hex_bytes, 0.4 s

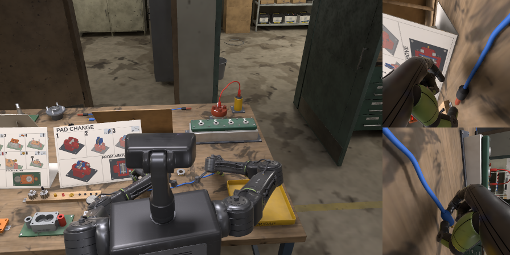R 150 1077 1216, 57 79 22, -37 1 93, 4, tips 18 34 106, 18 61 107, 6 45 63, -10 43 56, -22 42 50. L -277 1059 1092, -68 71 -17, 24 0 -97, 34, tips 15 -12 115, 15 -78 113, 7 -44 74, -10 -40 66, -22 -39 60. Base. Camera 1106, 0 55 83, 100 0 0

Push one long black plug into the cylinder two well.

800800800800800800FF1800800800800800800800800800800800800800800800800800800800800800C5D8097C77DE80782C7FB800800800800800800800800800800800800
